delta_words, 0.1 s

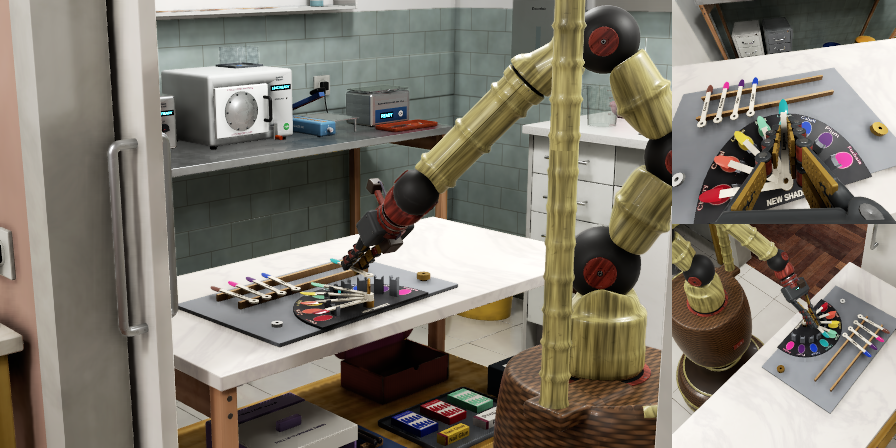R 27 556 1953, -41 64 65, 85 0 53, 10. Camera 648, 0 24 97, 100 1 0

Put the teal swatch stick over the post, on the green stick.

R right 1 down 3 away 1 tipaway 0 close 4
